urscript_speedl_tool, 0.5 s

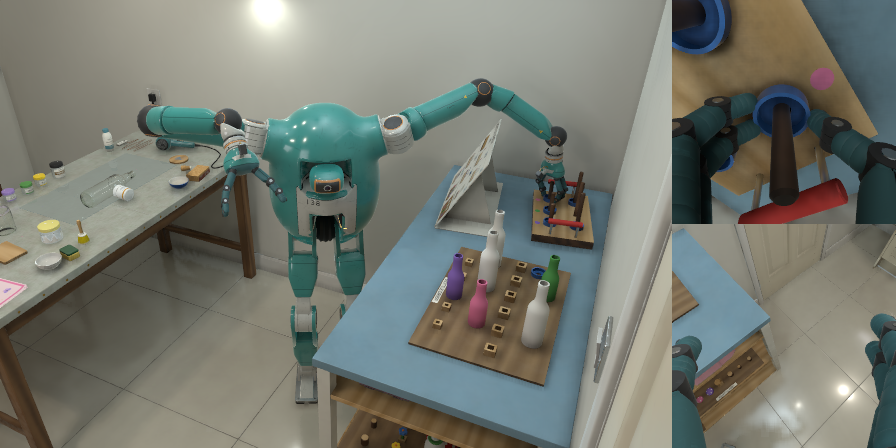R -213 688 1255, 32 65 -70, -91 0 -42, 126, tips 0 -75 146, 12 74 147, -12 74 147. L 762 986 1830, 11 99 6, -54 1 84, 36, tips 0 26 146, 12 -28 146, -12 -26 147. Base. Camera 1037, -1 51 86, 100 1 0

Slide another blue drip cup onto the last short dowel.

speedl(in_tool([0.000, 0.000, 0.000, 0.00, 0.00, 0.00]), a=5) # right
rq_move(0) # right
set_thumb([0.000, 0.000, 0.000]) # right
set_index([0.000, 0.000, 0.000]) # right
set_middle([0.000, 0.000, 0.000]) # right
speedl(in_tool([0.000, 0.000, 0.000, 0.00, 0.00, 0.00]), a=5) # left
rq_move(145) # left
set_thumb([0.000, 0.024, 0.001]) # left
set_index([0.000, -0.022, 0.001]) # left
set_middle([0.000, -0.024, 0.001]) # left
set_base([0.000, 0.000, 0.000])
